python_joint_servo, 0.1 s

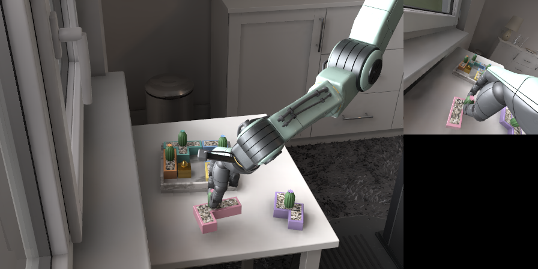R joints -37 35 54 -36 -105 133, 623 240 99, 24 -2 -97, -10 -99 -1, 6, tips 19 38 149, 21 74 150, 8 52 82, -14 49 73. Torso joints 673. Base. Camera 819 1171 851, -15 -84 -53, -98 18 0
arm.servo_j([-0.652, 0.615, 0.947, -0.627, -1.837, 2.325])
arm.gripper.move(0.006)
arm.move_thumb(0.019, 0.038, 0.149)
arm.move_index(0.021, 0.074, 0.150)
arm.move_middle(0.008, 0.052, 0.082)
arm.move_ring(-0.014, 0.049, 0.073)
torso.move(0.673)
base.move(0.000, 0.000, 0.000)

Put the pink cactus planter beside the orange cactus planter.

arm.servo_j([-0.648, 0.545, 1.154, -0.673, -1.871, 2.142])
arm.gripper.move(0.000)
arm.move_thumb(0.021, 0.046, 0.146)
arm.move_index(0.023, 0.066, 0.147)
arm.move_middle(0.008, 0.052, 0.079)
arm.move_ring(-0.014, 0.050, 0.071)
